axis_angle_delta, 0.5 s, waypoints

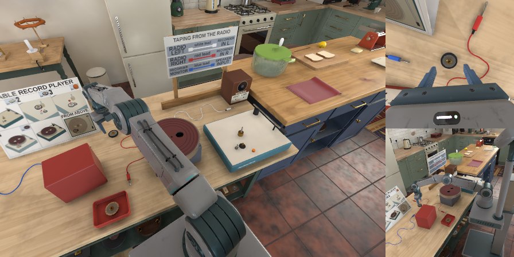R 764 118 62, 0 0 -100, 26 -96 0, 68. Base. Camera -10 106 735, 57 -37 -73, -55 -84 0

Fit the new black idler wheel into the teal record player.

position: 0.5 0.3 -4.9
base: 0.0 0.0 0.0
